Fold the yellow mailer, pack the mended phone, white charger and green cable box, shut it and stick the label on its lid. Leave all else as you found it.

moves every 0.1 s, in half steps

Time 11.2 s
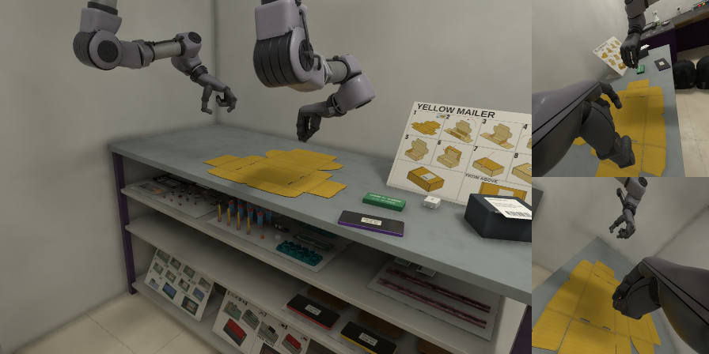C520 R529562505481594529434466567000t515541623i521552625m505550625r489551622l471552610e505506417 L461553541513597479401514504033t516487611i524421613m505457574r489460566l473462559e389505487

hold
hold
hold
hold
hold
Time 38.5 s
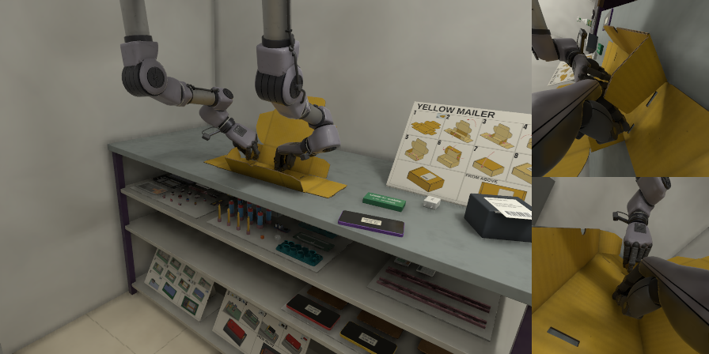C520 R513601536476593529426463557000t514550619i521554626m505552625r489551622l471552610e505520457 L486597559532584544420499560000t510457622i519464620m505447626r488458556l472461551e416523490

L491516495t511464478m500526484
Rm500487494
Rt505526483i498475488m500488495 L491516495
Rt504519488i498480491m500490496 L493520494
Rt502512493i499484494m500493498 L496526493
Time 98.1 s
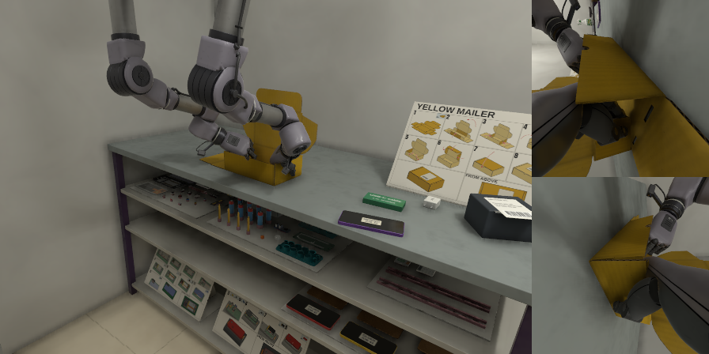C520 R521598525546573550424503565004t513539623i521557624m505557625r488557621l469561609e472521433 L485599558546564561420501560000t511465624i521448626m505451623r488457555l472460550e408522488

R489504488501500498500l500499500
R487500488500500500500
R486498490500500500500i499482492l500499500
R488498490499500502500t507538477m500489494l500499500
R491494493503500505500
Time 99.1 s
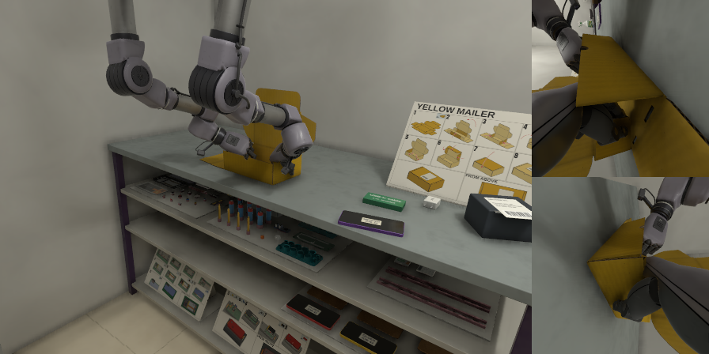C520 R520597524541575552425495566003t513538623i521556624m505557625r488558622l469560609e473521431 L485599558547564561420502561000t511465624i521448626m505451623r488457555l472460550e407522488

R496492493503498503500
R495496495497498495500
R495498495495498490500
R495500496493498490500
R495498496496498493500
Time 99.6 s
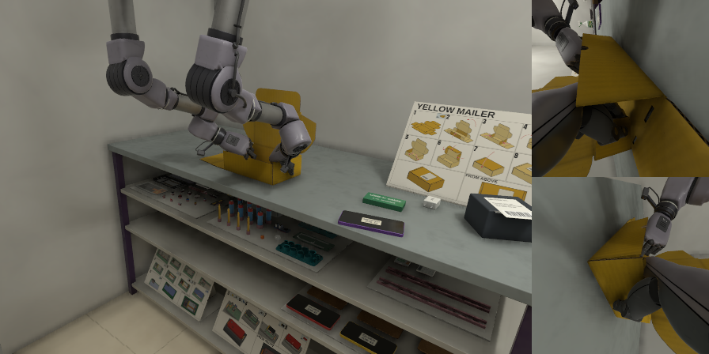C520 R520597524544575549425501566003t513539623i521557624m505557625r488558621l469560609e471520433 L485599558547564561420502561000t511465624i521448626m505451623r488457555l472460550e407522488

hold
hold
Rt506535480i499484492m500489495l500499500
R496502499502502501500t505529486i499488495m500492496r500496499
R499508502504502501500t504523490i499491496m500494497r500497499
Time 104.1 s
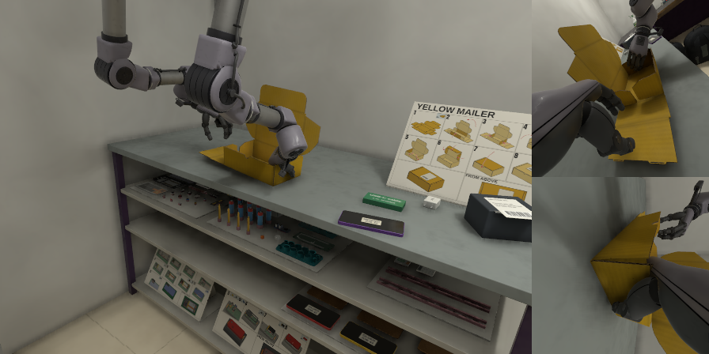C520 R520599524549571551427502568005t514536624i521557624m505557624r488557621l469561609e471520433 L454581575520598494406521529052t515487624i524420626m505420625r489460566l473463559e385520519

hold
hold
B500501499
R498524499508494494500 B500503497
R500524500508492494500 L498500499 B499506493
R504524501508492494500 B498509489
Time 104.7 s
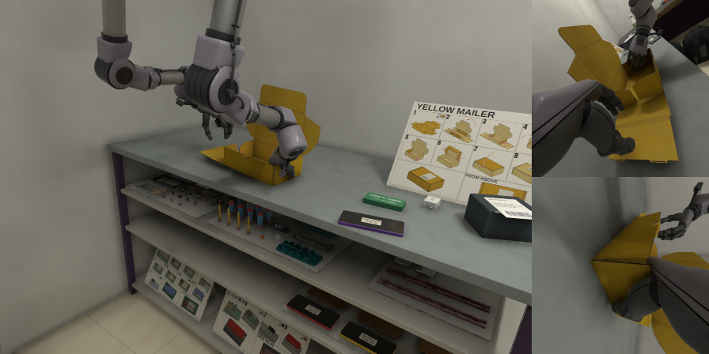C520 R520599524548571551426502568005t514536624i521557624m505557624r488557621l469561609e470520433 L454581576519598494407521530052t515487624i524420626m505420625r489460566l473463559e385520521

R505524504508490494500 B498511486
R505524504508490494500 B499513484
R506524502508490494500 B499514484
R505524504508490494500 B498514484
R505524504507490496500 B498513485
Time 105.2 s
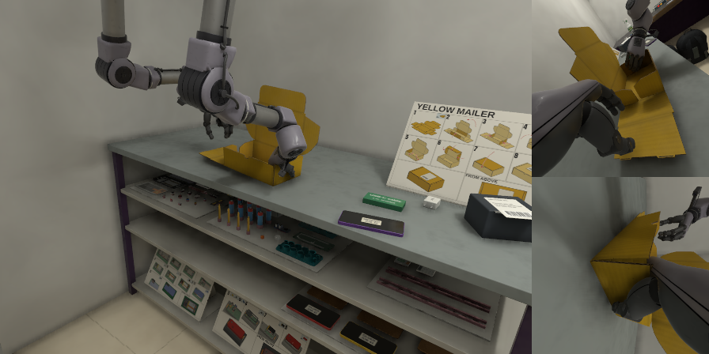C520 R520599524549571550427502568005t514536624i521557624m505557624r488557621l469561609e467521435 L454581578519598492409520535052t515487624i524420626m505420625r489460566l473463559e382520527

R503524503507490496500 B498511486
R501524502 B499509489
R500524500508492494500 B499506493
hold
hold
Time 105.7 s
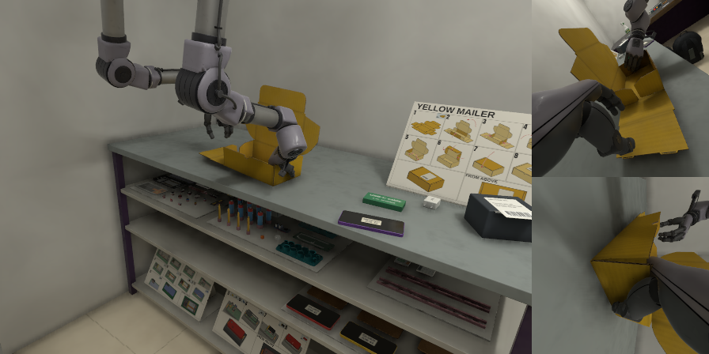C520 R520599524549571550426502568005t514536624i521557624m505556624r488557621l469561609e465522437 L454581580519598492410521538052t515487624i524420626m505420625r489460566l473463559e381520531

hold
hold
hold
R494526498507496491500
R494528500505496489500
R494530500504494487500
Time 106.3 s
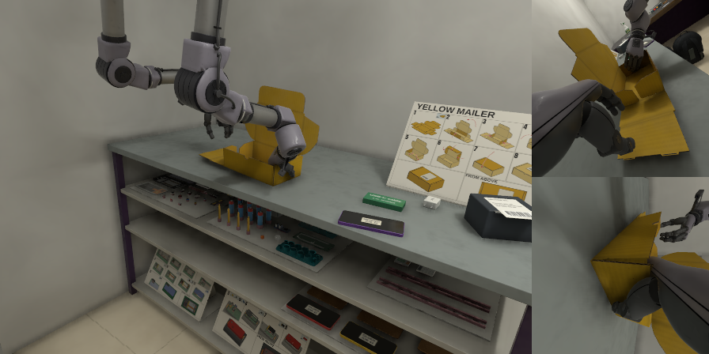C520 R520599524550571550426504568005t514536624i521557624m505556624r488556621l469561609e464522438 L454581580519598492410521538052t515487624i524420626m505420625r489460566l473463559e381520531

R494530498504494487500
R494528498504494487500
R494528498504494485500
R494528498506494487500
hold
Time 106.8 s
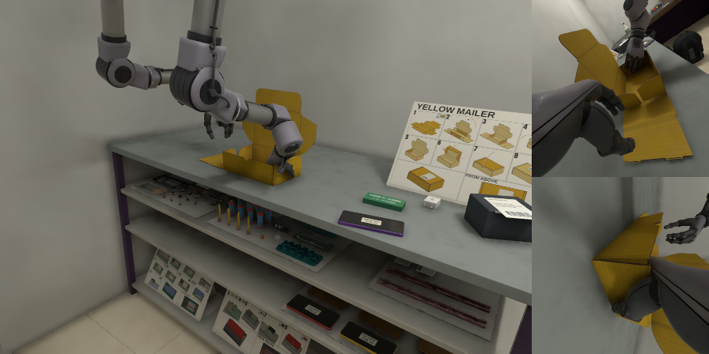C520 R520599525554570547426512567005t514536624i521557624m505556624r488556621l469561609e461521440 L454581580519598492410521538052t515487624i524420626m505420625r489460566l473463559e381520531

R495528496509494492500
hold
R495530496
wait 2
R495524496t501507498m500499500
R495518496506496493500t500501500m500499500
R497512497505496495500t500499500i500501500m500501500r500501500
R497506497l500501500
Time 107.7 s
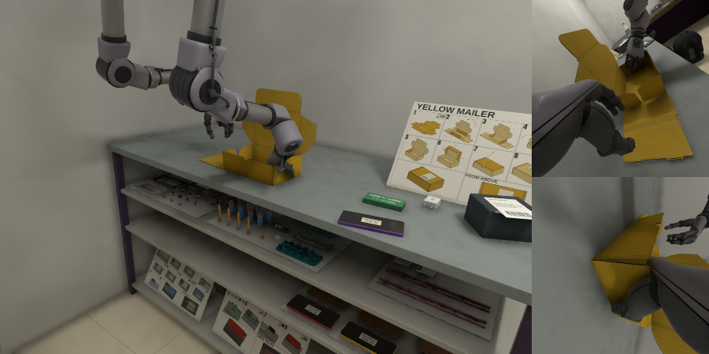C520 R519599525554570547426513566007t514534625i521556624m505556624r488557621l469561609e461521440 L454580580519598492410521538052t515487624i524420626m505420625r489460566l473463559e381520531

R497500497505498497500t500500499i500502500m500502500r500502500l500502500
R498496499t500500499i500501500m500502500r500502500
R500492500502500499500t500497500i500504500m500504500r500505500l499505500
R500488500t501491500i501510500m500508500r499510500l498508500
R500492500500500500500t501489500i501513501m500509501r499510500
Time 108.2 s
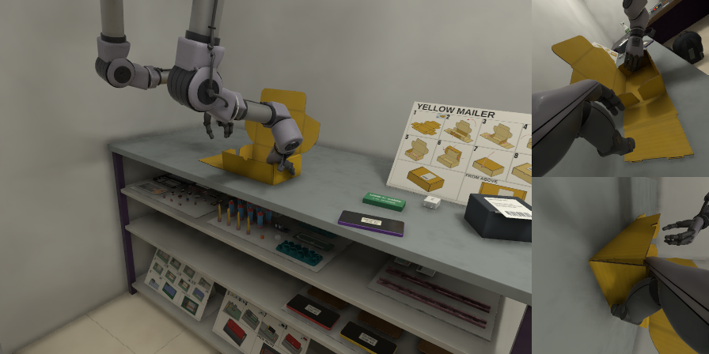C520 R519597524553570548426512566017t514530624i522564624m505562624r488562621l468566609e460521439 L454580580519598492410520538052t515487624i524420626m505420625r489460566l473463559e380520531

Rt501490500i501512501l499504500
R502500501t501493500i501508501
Rt500499500
Rt500503500i500501500m500501500
Ri500497500
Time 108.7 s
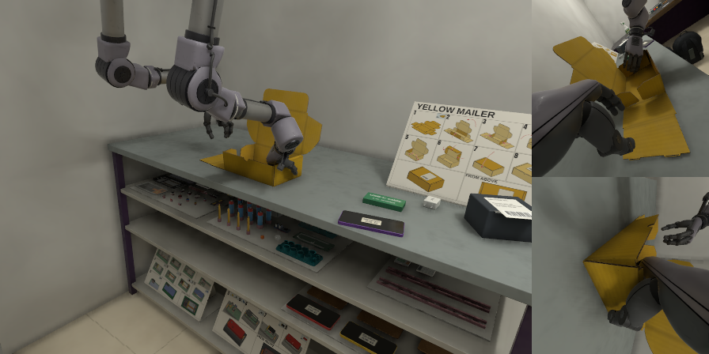C520 R519596524553570548425512566036t515522624i523577626m505569625r487569621l467570609e460521439 L454580580519598492410520538052t515487624i524420626m505420625r489460566l473463559e380520531

Ri500495500
Ri500499500
R501502502t500507498i500497499m500498499r500498500l501498500
R503502505t501510498i500496499m500497499
Rt500508498r500498500
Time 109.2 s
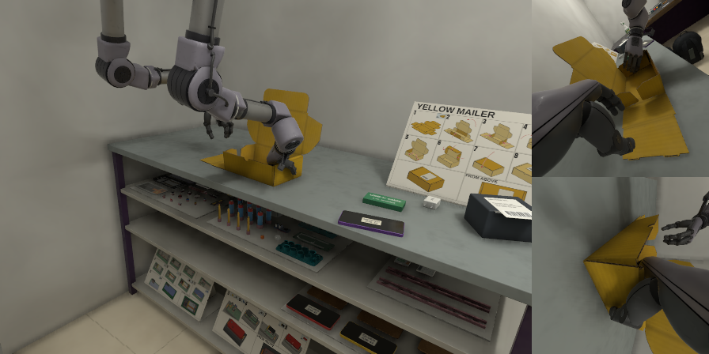C520 R519597525553570548425512565029t515527623i523574625m505568625r487568621l467569609e460521440 L454580579519598492410520538052t515487624i524420626m505420625r489460566l473463559e381520531

Rt500504500i500495500r500498500l500499500
Rt500504500i500495500m500498500l500499500
Rt501505499i500495499m500497500
Rt500501500i500499499m500499500l500499500
Ri500498499m500498500r500497500l501497500
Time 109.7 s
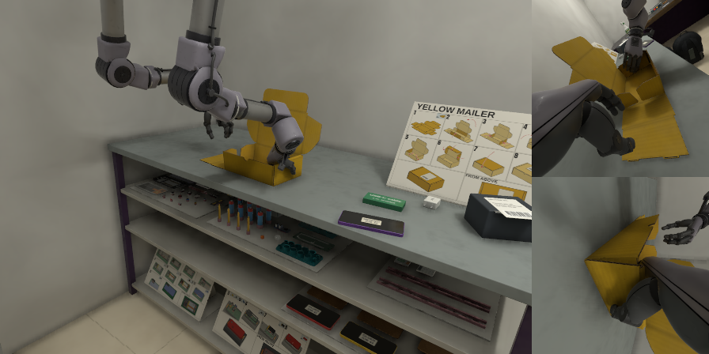C520 R519597525553570548425512566023t515531623i523571625m505566625r488566621l468567609e461521440 L454580580519598492410520538052t515487624i524420626m505420625r489460566l473463559e381520531

Rt500501500i500498500
R502500501502500499500t501510497i500493499m500496499
R504500501504498499500t502521493i499488497m500493498
R506500500504498499500t503527490i499485496m500492497
R506500500504500499500t503522491m500492497
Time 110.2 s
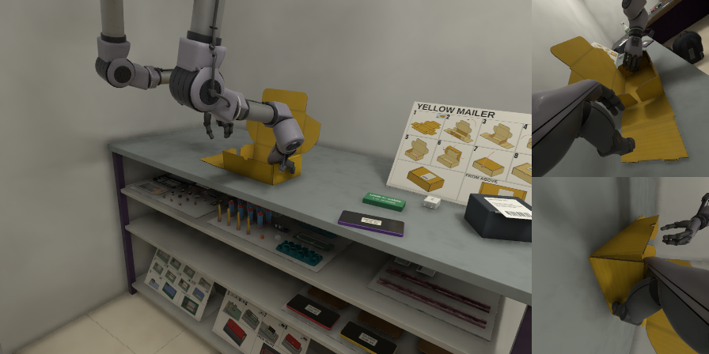C520 R520597525553569549425511565015t515536622i522567624m505564625r488563621l468564609e462521439 L454581580519598492410520538052t515487624i524420626m505420625r489460566l473463559e381520531

R504500501504500499500t503519492i499486496m500489496r500499500l500498500
R504500501506498500500i499486496r500498500
Rt503518493m500489496
Rt504520492m500489496r500498500l500498500
Ri499487496m500488496r500498500
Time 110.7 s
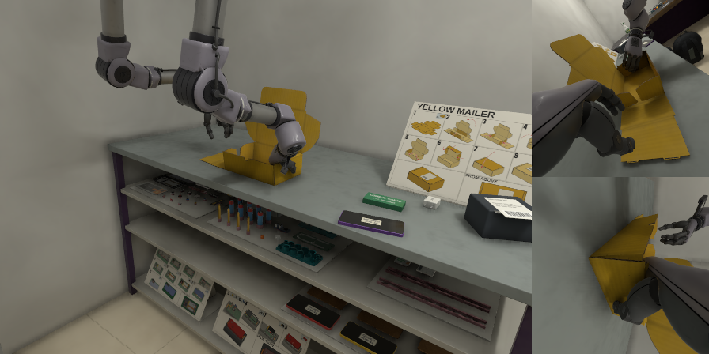C520 R521596525553567552425509565011t514538622i522565624m505563625r488561621l469562609e463522438 L454581580519598492410520538052t515487624i524420626m505420625r489460566l473463559e381520531

hold
hold
Rt505525489i499485495m500487494r500498500l500499500
Rt506529486i499483494m500486493
Rt506532483i499481493m500485493r500494498
Rt506532483m500484493r500494498
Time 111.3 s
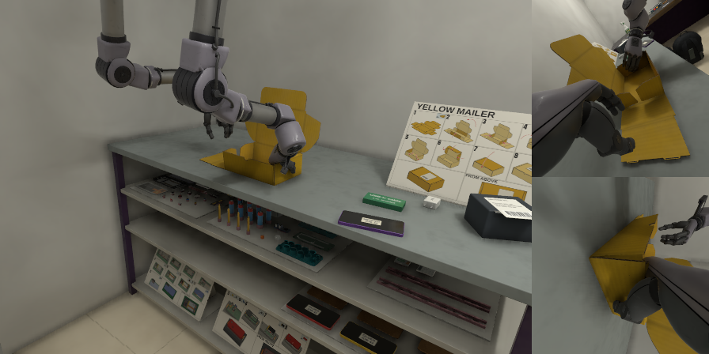C520 R521596525553567552425509565009t514539622i522564624m505562625r488560622l469560609e463522438 L454581580519598492410520538052t515487624i524420626m505420625r489460566l473463559e381520531

Rt507532483i498480493r500494498l500499500
Rm500484492r500494498l500498500
hold
hold
R500498500
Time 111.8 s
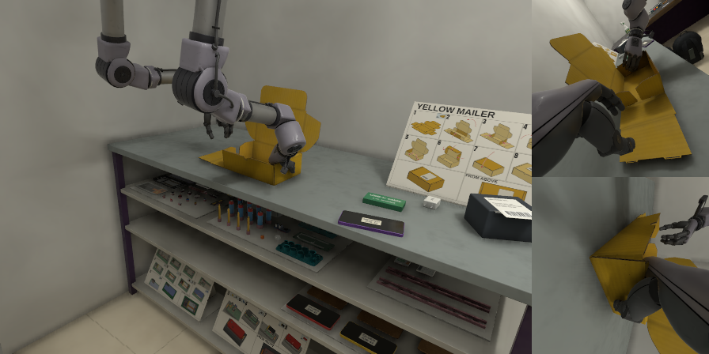C520 R521596525553567552425509565004t514541622i522560624m505559624r488558621l470559609e463522438 L454581580519598492410520538052t515487624i524420626m505420625r489460566l473463559e381520531

hold
hold
Rt507530484i499484494m500486494
R500506500503500497500t506523489i499488495m500488494
R498514499505500495500t506516493i500492497m500490495r500496499
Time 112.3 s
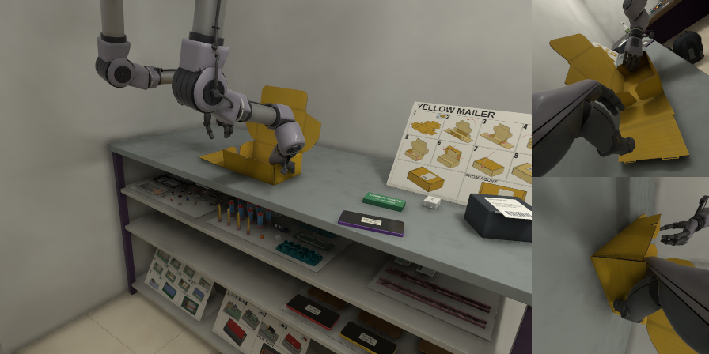C520 R521597526554565553425509565005t514540622i522561624m505559625r488558621l470559609e463522438 L454581580519598492410520538052t515487624i524420626m505420625r489460566l473463559e381520531

R498520499506500493500t505512496i500495498m500491496r500497499
R497524497507498491500t504509498i500496499
R495526496509498490500t502511496m500496499r500499500
R495530495510498488500t501510496i500497499m500497499
R495530495t501509496i500498499
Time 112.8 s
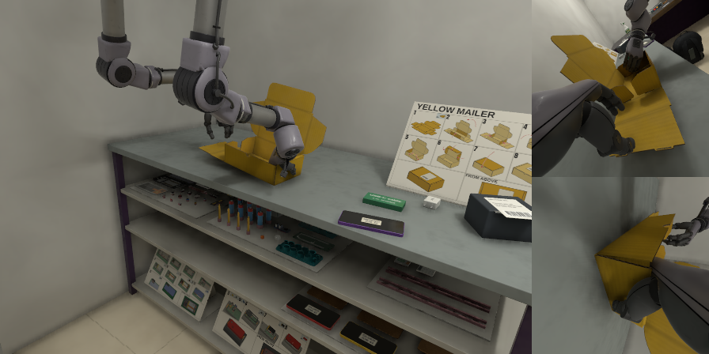C520 R522598526556563554425511565006t515539622i522561624m505559625r488556621l470559609e463522438 L455581580519598492410521538052t515487624i524420626m505420625r489460566l473463559e381520531

Rt501507497m500497499
R493526496t501507498
R493526496i500498500m500498500
Rt501507498
Rt501507498
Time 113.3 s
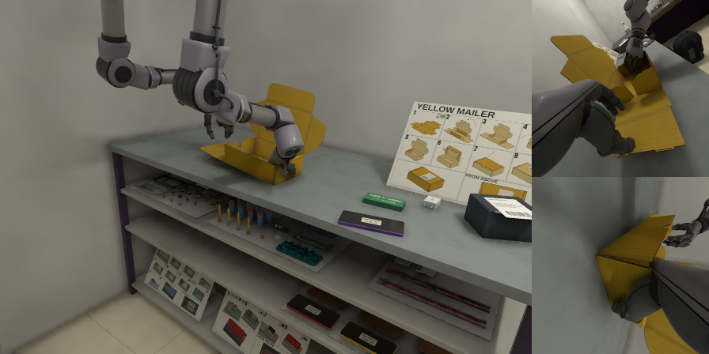C520 R521598526556563554425512565007t515538623i522562624m505559625r488556621l470559609e463522438 L455581580519598492410521538052t515487624i524420626m505420625r489460566l473463559e381520531

hold
hold
Rt501507498
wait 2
R495522495t501504499i500499500
R495518496508500494500t500501500m500499500
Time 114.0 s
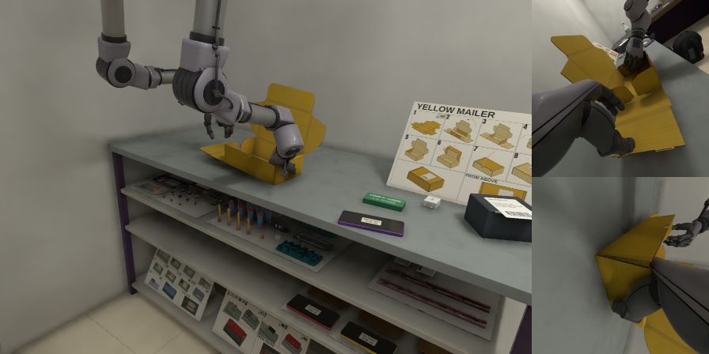C520 R522598526556564553425512565007t515538623i522562624m505559625r488556621l470559609e463522438 L454581580519598492410521538052t515487624i524420626m505420625r489460566l473463559e381520531

R495514496507498496500t500499500i500501500m500501500
R496508499508498494500r500501500l500501500
R501504498506498493500
R498500499505498495500i500499500
R500496500505498497500m500499500
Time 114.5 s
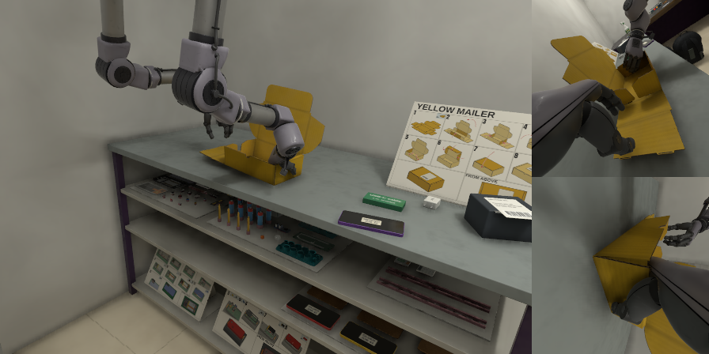C520 R521597526555565553424511564012t515535623i522564625m505561625r488557621l469559609e463522438 L454580580519598492410520538052t515487624i524420626m505420625r489460566l473463559e380520531

R502494499502500499500t500502499m500498499
Rt500503499i500498499
Rt500504499i500498499r500499500
Rt500505499m500497499
hold
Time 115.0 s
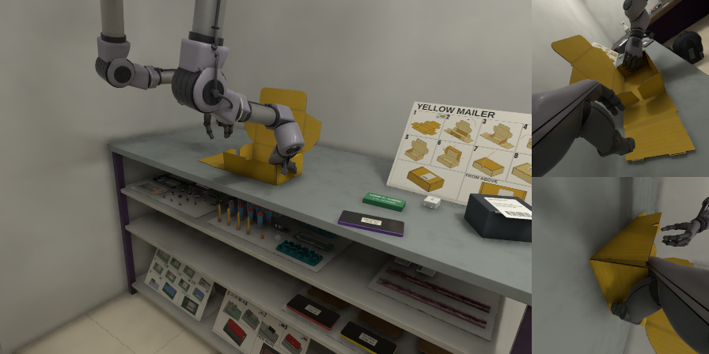C520 R521597526555564553424511565012t515534623i522562624m505560625r488557621l469559609e463522438 L454580580519598492410520538052t515487624i524420626m505420625r489460566l473463559e380520531

Rt500506498
R498508499501498498500t500506498r500499499
R498516499501496498500t500507498
R497520497501496498500m500497499r500498499
R495524495501496496500
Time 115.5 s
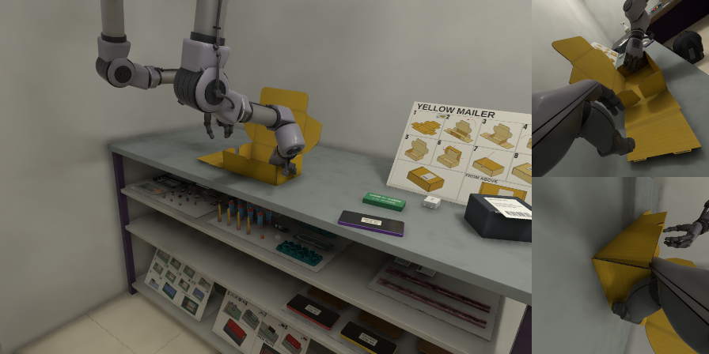C520 R522598526555564554423512563009t514536623i522562624m505559625r488557621l469559609e464522438 L454580580519598492410521538052t515487624i524420626m505420625r489460566l473463559e381520531

R493526496504496495500i500501500
R491528495504494495500i500500501
Ri500499500
Rt502506499i500498500m500499500
Ri500498500r500500501
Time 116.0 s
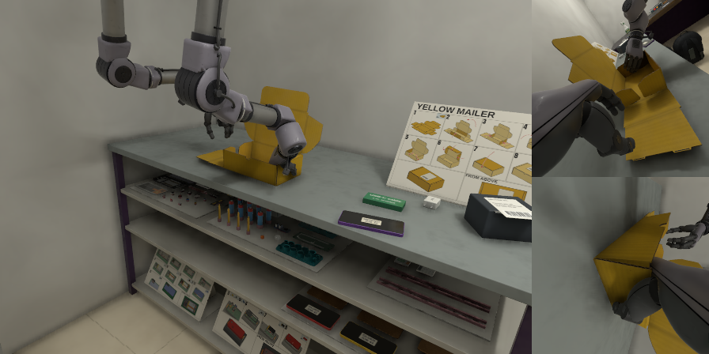C520 R521599526554566552423514562008t514537623i522561624m505558625r488556621l469559609e464522439 L455581580519598492410521538052t515487624i524420626m505420625r489460566l473463559e381520531

Rt503506499i500498500
Rt503506498m500500499
Rt503506498r500501500
Rt503506498
hold
Rt502499501i500503501m500500501r500498500l500499500
Rt500497501m500497501r500496500l501496500
Rt500497501r500495500
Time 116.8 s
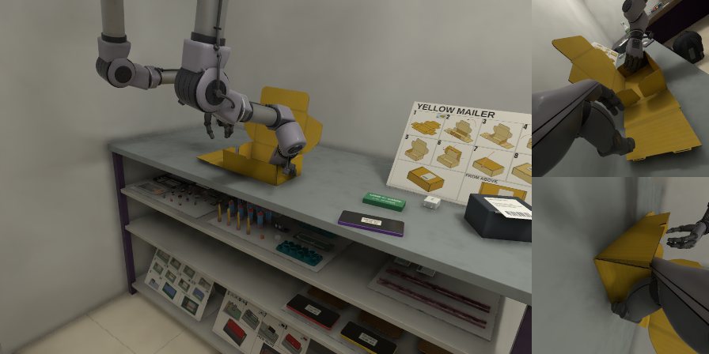C520 R521599526554567552423514562009t516535624i522560624m505558625r488556622l470558609e464522439 L455581580519598492410521538052t515487624i524420626m505420625r489460566l473463559e381520531

Rm500501500r500499500l500498500
Rt501515495i500495498m500497498
R493524496t504531486i499487495m500493496r500501499
Rt506540478i498480492m500489495r500498499
R490522497513496491500i499482492r500496498
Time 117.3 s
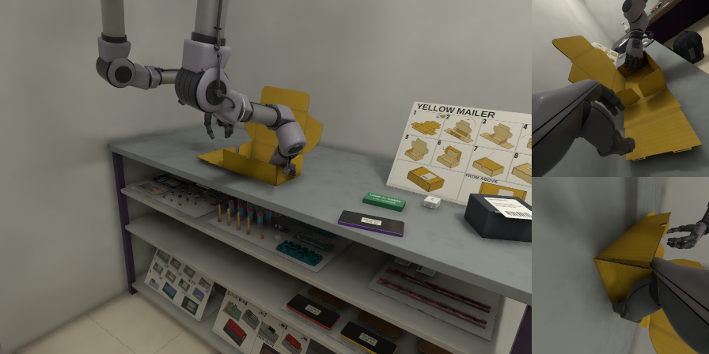C520 R522599525554567551423514562004t515539623i521559624m505557624r488556622l470556609e464522439 L455581580519598492410521538052t515487624i524420626m505420625r489460566l473463559e381520531

R490522497t506536479r500494498
R490524497
hold
Rr500496498
hold
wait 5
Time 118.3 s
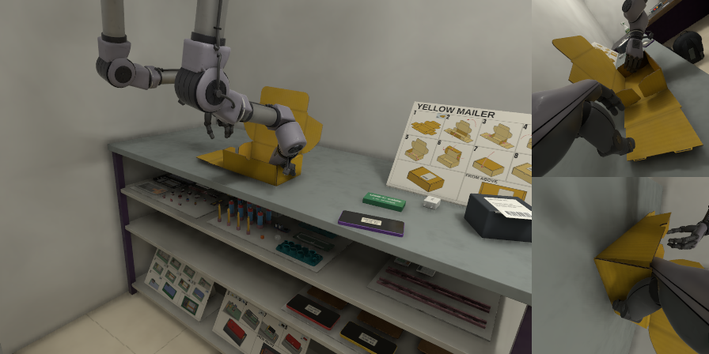C520 R522599526554567552422515561004t515539623i521558624m505557624r489555621l470556609e464522440 L455581580519598492410521538052t515487624i524420626m505420625r489460566l473463559e381520531

R492520498513498498500t505530484i499486494m500492496 L500494477507498496500t500496500i500504500m500504500
R492516498513500499500t503523489i499490496m500494497r500497499 L504488455514496494500t500495500i500505500m500505500
R492514498512498501500t503519492i499492497m500496498r500498499 L506488441515496492500t500495500i500505500m500505500
R494510500510498503500t503516494i500494498m500496498 L509488446515498490500t500496500i500505500m500505500
R494506500508498502500t502514496i500495499m500497499 L510490449517500490500t500496500
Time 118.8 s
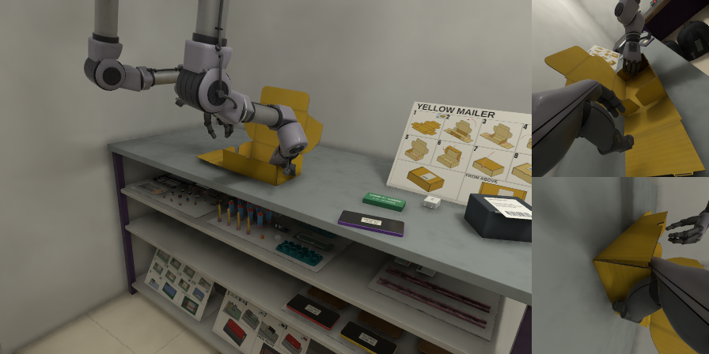C520 R521599526551569552423511562005t514538623i521558624m505557624r488556621l470556609e465522439 L457578570525597503410522538042t515482624i523425626m505425625r489460566l473463559e377521517

R496504501507500504500t502512496i500496499m500498499r500499500 L514492450517502490500
R498502501505500505500t502511496i500497499 L521494454517506490500t500501500
R500498500503500505500i500498499 L524498459515510490500t499500500i500501500
R499496502503500505500t502510497i500498499r500497499 L525502463515512490500t500499500i500500499
R499496502502500507500t502510497i500499499m500498499 L526504466515514492500
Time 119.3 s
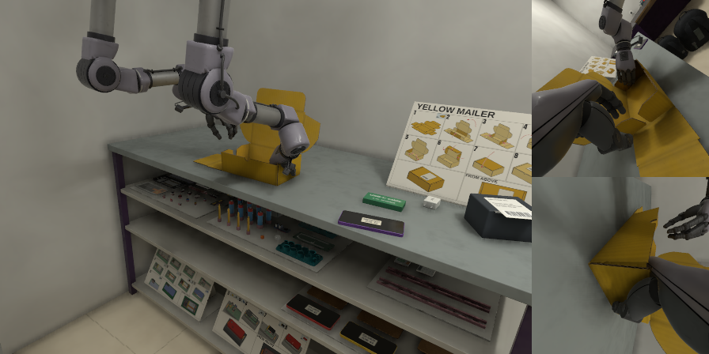C520 R521598526549570552423506563006t514537623i521558624m505558625r488557622l470557609e466522439 L462576560533593515414523546038t515480624i523428626m505428625r489460566l473463559e381521501

R501494502500500508500t502509497i500499500 L528504466513514491500t500499500
R503494503498500506500 L527504470512514493500
R500498500499502504500i500499500 L514504481507508496500i500500501
hold
hold
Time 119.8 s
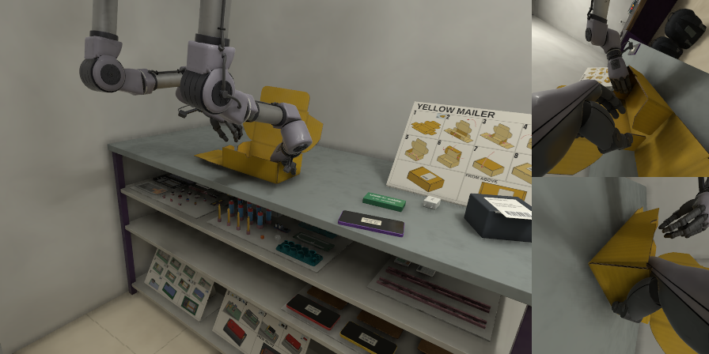C520 R521597526546573551423503564006t514537624i521558624m505558625r488557622l470557609e467522439 L468577553540589521421522557037t515479624i523427626m505428625r489460566l473463559e386521495

R499500502
L502500501
hold
L500506500t500497500i500505500m500504500
L499514498499500502500t500495500i499506500m500505500
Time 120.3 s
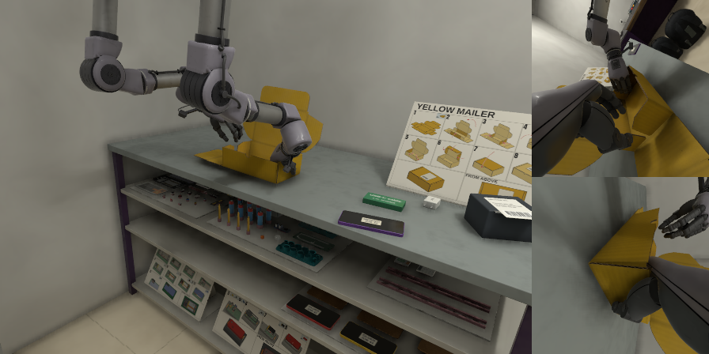C520 R521597526546573551423503564006t514537624i521558624m505558625r488557622l470557609e467522439 L468577553540589521421523557035t515479624i523428626m505428625r489460566l473463559e387521495

L497520495499500504500m500505500
L497522495499498504500t500499500m500501500
L499522496499498504500t500495499i500503499m500503499r500500499l500500499
L497522495498500506500t500500501i500500499m500501500r500500501l500499500
Rt501509497 L499520496498500506500t500499500i500500499m500501500
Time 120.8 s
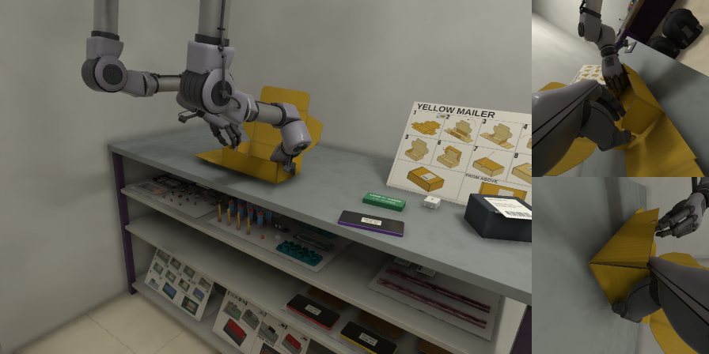C520 R521597526546573551423503564006t514537624i521558624m505558625r488557622l470557609e467522439 L468583552536591520419520556023t515473624i522435625m505434625r489460565l473463559e388521495

L499520498499498504500i500498500r500500501l500500501
L497522497501498504500
L497520495501498504500
L499516496499498504500
hold
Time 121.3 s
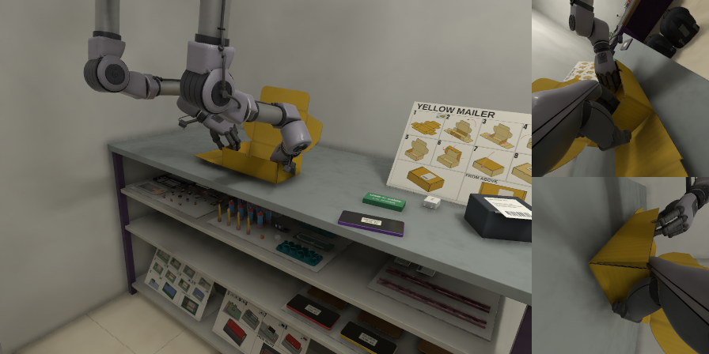C520 R521597526546573551423503564006t514537623i521558624m505558625r488557622l470557609e467522439 L467588551533592520418518554025t515473624i522433625m505434625r489460566l473462560e390521494

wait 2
Rm500499500
hold
Ri500500499
Rm500498499 L501500502
hold
Ri500500501
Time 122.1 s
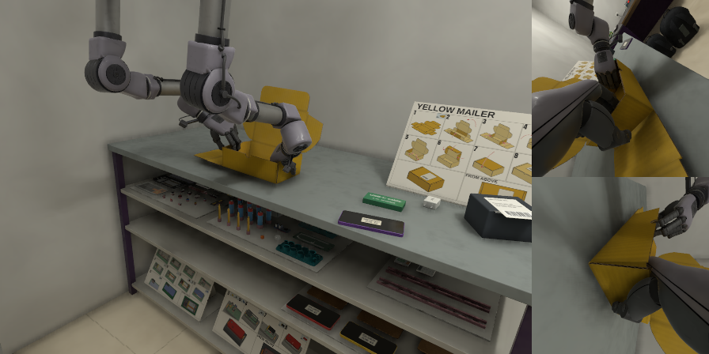C520 R521597526546573551423503564007t514537623i522558623m505558625r488557622l470557609e467522439 L467588551532593520418517554025t515473624i522433625m505434625r489460566l473462560e390521495

Ri500499500
hold
Rt502512496i500497499 Lt500499500m500502500
Rt503519492i499494498m500496498r500495498 Lt500496500i500503500m500505500
Rt503522491i499492498m500495498
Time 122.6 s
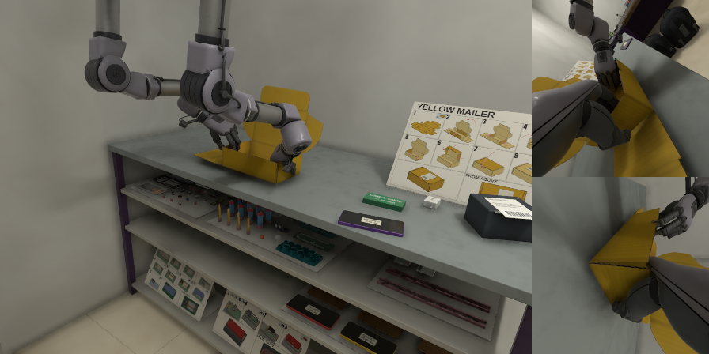C520 R521597526546573551423503564005t514538623i521557624m505558625r488557622l470557609e467522439 L467588551532593520418517554021t515471624i522434625m505437625r489460566l473462560e390521495

Rt503523490m500494497 Lt500496500i500504500m500505500
Rt503522491m500494498 Lt500496500i500504500m500505500
Rr500494498 Lm500505500
Lt500497500i500504500m500505500
Lt500496500i500504500m500505500
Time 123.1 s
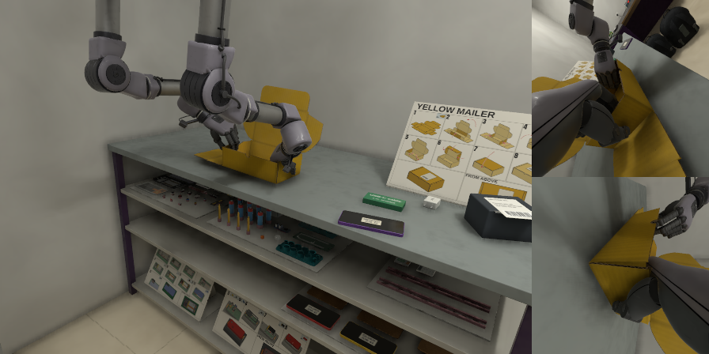C520 R521597526546573551423503564005t514538623i521557624m505557625r488557622l470557609e467522439 L467588551532593520418517554009t515466624i522440625m505444625r489460566l473462560e390521495

Li500504500m500505500
Lt500496500i500504500m500505500
Lt500496500i500504500
Lt500498500i500504500m500501499
Lt500501500i500504500m500500499
